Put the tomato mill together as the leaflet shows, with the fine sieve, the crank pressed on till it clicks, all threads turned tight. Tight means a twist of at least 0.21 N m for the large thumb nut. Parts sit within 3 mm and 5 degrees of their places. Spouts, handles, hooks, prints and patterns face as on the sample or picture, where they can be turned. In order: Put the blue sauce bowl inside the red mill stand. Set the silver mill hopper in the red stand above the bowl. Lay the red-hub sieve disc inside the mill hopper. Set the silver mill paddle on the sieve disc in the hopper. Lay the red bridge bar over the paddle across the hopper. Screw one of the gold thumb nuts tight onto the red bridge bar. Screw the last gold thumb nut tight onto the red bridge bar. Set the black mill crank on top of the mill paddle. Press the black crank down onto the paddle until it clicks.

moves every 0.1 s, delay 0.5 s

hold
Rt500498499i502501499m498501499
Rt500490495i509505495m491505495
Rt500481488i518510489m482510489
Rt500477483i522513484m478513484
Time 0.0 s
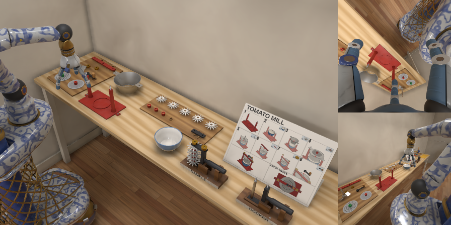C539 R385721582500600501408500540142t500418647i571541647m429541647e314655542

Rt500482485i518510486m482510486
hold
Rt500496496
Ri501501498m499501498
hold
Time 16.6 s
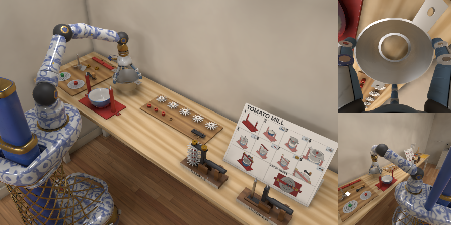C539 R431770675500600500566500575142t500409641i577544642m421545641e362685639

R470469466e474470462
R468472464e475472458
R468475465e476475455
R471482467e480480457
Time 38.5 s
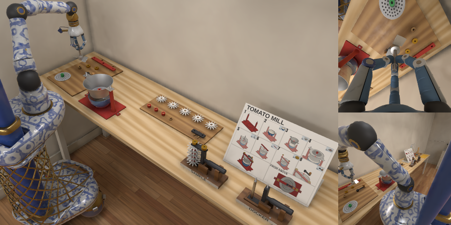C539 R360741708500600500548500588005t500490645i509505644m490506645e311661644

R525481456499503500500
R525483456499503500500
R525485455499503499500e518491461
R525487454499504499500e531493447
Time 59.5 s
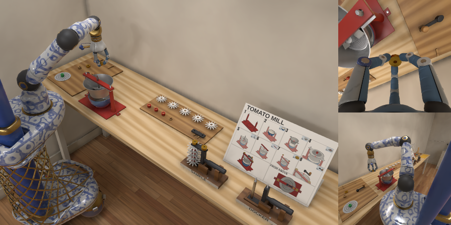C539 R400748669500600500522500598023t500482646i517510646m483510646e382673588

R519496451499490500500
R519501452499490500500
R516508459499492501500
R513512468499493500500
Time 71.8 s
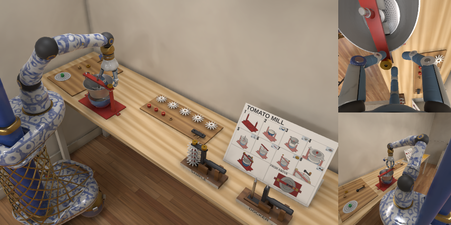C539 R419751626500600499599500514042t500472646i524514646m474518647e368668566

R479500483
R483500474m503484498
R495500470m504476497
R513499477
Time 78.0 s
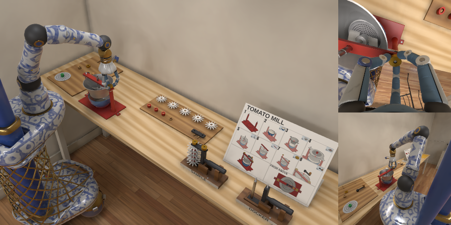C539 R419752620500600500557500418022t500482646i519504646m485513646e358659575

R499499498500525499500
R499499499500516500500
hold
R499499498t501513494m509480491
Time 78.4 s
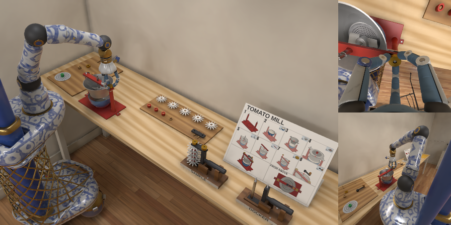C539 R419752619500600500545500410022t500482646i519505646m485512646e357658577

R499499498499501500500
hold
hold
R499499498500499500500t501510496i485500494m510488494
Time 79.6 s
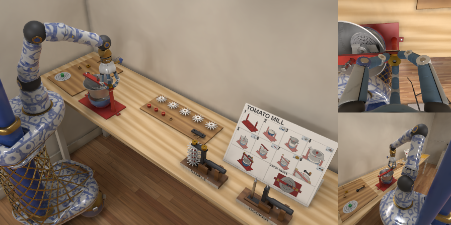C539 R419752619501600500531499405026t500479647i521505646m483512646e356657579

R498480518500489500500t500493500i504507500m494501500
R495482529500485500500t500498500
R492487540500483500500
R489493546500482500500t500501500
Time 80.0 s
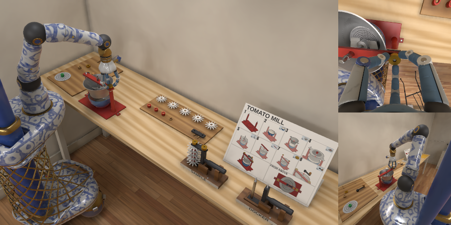C539 R419749620500600500544500410031t500476647i522507646m480514646e356657577

R487498548500482501500i500501500
R484502547500482501500
R483505547500481500500
R481507546500481500500
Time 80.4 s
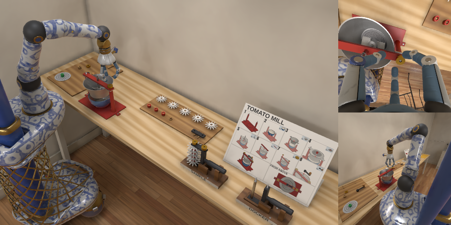C539 R417742632501600500561499421044t500469646i526514646m475515646e357657581

R480509545501481500500
R479511544501482500500
R478512543501482500500
R477513543501481500500
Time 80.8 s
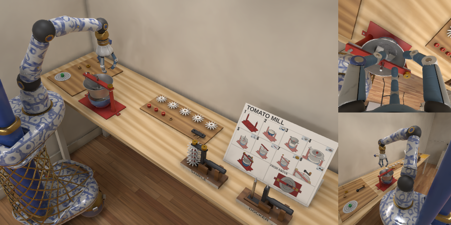C539 R410743652500600499580499440043t500470646i526515646m475515646e365659588

R477514542501481500500
R476515541501482500500
R476516540500481501500
R475517539500481500500
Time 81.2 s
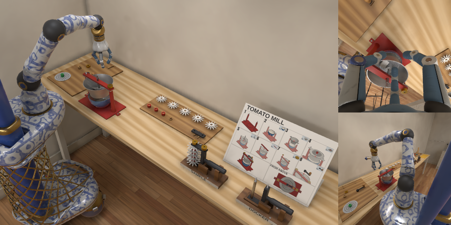C539 R402747669500600499592499461043t500470646i526515646m475515646e371662595

R475518539501482500500
R474518539501482500500
R475519538501481500500
R475520538501481500500
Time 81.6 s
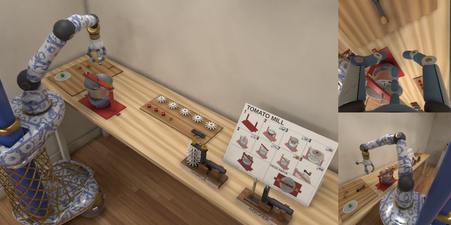C539 R391754689500600499600500492043t500470646i526515646m475515646e379670612

R475521537501481500500
R475523537501481500500
R475523536501482500500
R477524535501482500500
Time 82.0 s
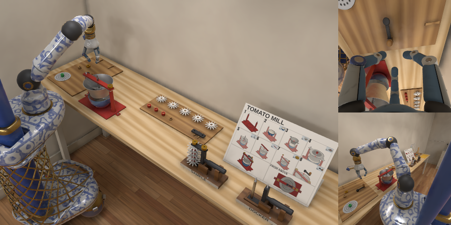C539 R380762705500600499598500520043t500470646i526515646m475515646e382678627

R479524534501482500500
R482522530501485500500
R486518524501488500500
R491513516501491500500
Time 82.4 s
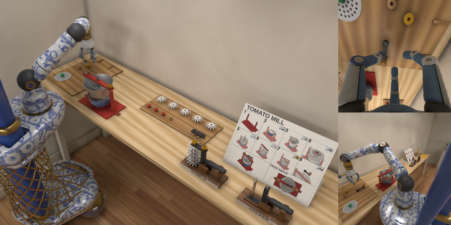C539 R369772721500600499589501546043t500470646i526515646m475515646e380689644

R495508511501494500500
R498504505
R499501501
hold
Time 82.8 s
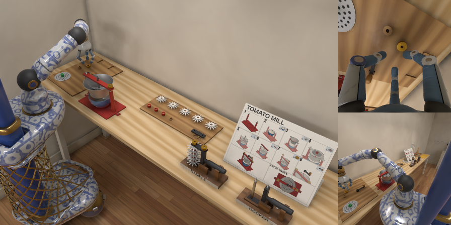C539 R361782734500600499576501565043t500470646i526515646m475515646e376700656

hold
hold
R500501501500497500500
R501503501500494500500
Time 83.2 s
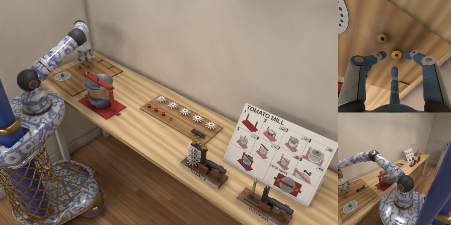C539 R359784737500600499572501569043t500470646i526515646m475515646e374702659

R501505501500491500500
R502507502500489500500
R502510502500490500500
R501513501500492500500t500502500i498499500m502499500
R501514500500495500500t500508500i493496500m507496500
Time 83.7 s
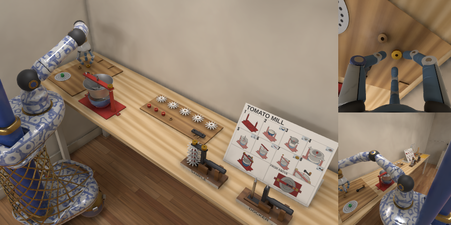C539 R359784737500600500571500570043t500470646i526515646m475515646e375702659

R501512500t500511500i490495500m510494500
R500507500t500501500i498499500m502499500
R500502500t500506498i492495497m508495497
Rt500510495i487492493m514492492
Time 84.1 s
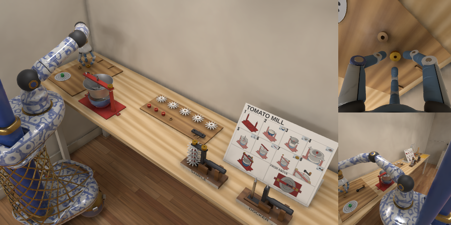C539 R360788737500600499560501580043t500470646i526515646m475515646e375706660

Rt500516494i482489491m519489490
Ri482490491
R500498500
R500496500
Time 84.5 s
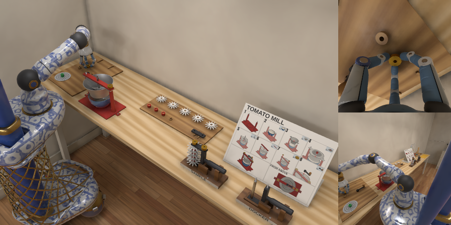C539 R360792738500600499557501582029t500477646i520511646m481511647e375708661

R500492498500499500500
R501488495500497500500
R502482490500493500500
R504477483500490500500
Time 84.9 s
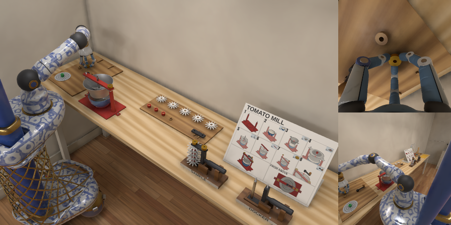C539 R360792738500600499557501582023t500481645i518510645m484509645e375708661

R506473475500487500500
R507471469499484500500
R508470464499483500500
R509470462499482500500m517493492
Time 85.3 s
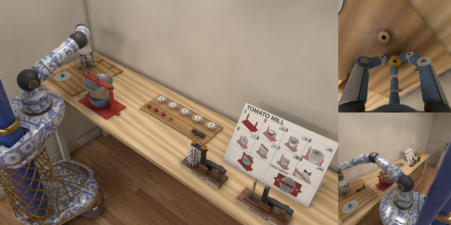C539 R360789736500600500555501584023t500481646i517510645m484509645e377705658

R509470460499482500500
R509471460499482500500
R509472460499481500500e510485459
R509473459499481501500e509488459
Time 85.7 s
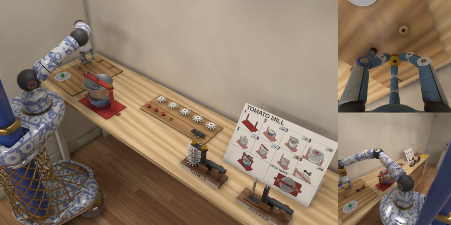C539 R363778727500600500539500592023t500481646i517510645m483509645e381697650

R510474458498482501500e507489458
R510475458498482500500e505491457
R510476458499482500500e504494456
R510477457499482501500e503496455
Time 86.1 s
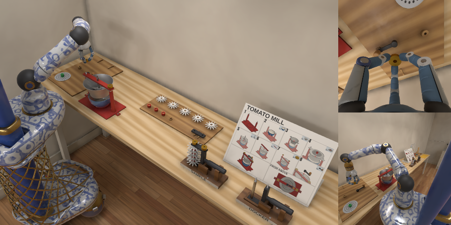C539 R367764708501600501510499600023t500481645i518510646m484510645e387686628

R510479456499482501500e503500455
R510482456499481500500e502504456
R510485455498482500500e501507456
R510489456498483500500e501511458
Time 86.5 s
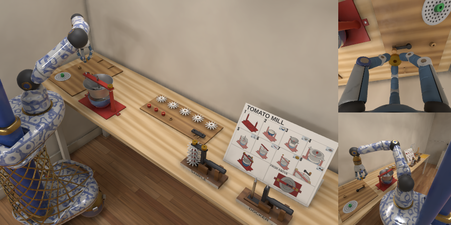C539 R371753691501600500482500598023t500481645i518510646m484510645e390682609

R508497462499485501500
R507503470499488501500
R505505479499491500500t500512494i481491489
R503504486499494500500
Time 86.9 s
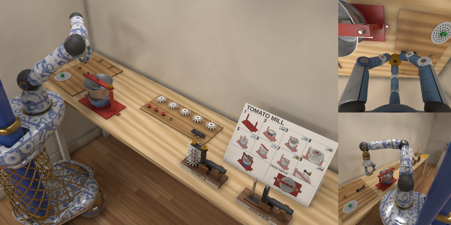C539 R376745672501600501456500590023t500481645i518510646m484510645e390683589

R501502494
hold
R500500500
hold
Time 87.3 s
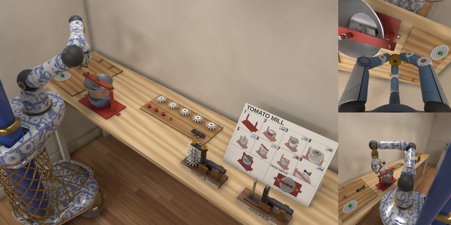C539 R379744657500600500439500579023t500481645i518510646m484510645e391688576

Ri482490490m518493491
hold
hold
R501505499
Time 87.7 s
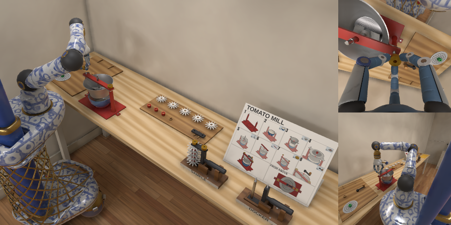C539 R380745654500600500436500577023t500481645i517511645m483510646e391689574

R502509498
R502510498e504507498
R501509499
R500509499
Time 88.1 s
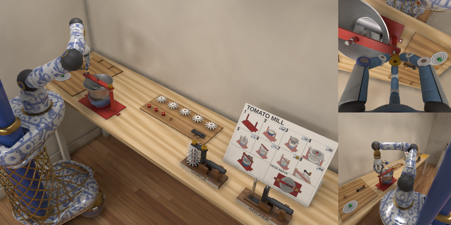C539 R380745654500600500436500577023t500481645i517510645m484510646e391689574

R500508499
R500504500500505500500
R500501500500513500500
R500501500500524500500e492489498
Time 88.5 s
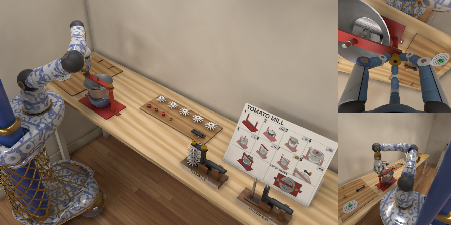C539 R380749654500600500436500577023t500481645i517510645m484510646e392691574

R500501500500533500500
R500501500500541500500e485479499
R500501500500547500500
R500501500500551500500e480475500
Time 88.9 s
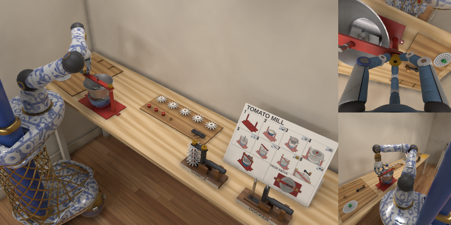C539 R380751654500600499441501580023t500481645i517510645m484510646e392691573

R500501500501550499500
R501501500501545499500e480478502
R501501500500539500500
R501501500500529500500
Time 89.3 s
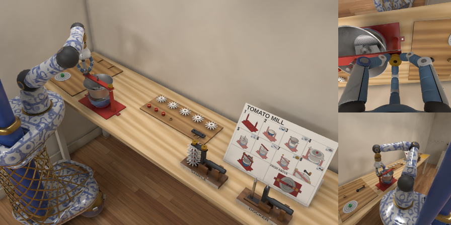C539 R380751653500600499497501600023t500481645i518510645m484510645e385681573

R501501500500519500500
R501501500500510500500
hold
Ri480492490m516492492
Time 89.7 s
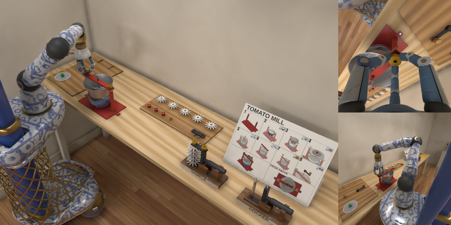C539 R380751653500600499559501581023t500481645i518510645m485510645e376672574

hold
hold
R501501500500498500500t500506498i490496496m508496497
R501501500500496500500t500499500i500499500m501500500
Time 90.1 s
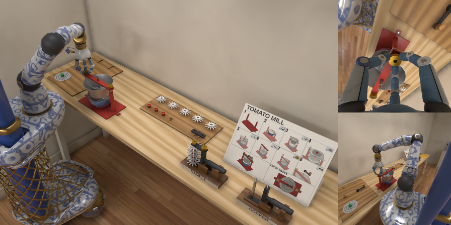C539 R380751653500600499572501569023t500481645i518509645m485510645e373669575

R501501500500491500500i501500500m500501500e507507497
R501501500500485500500t500499500i501500500m499501500
R500501500500476500500t500498500i501501500m499502500
R499500500500470500500t500497500i502501500m498502500e515516497
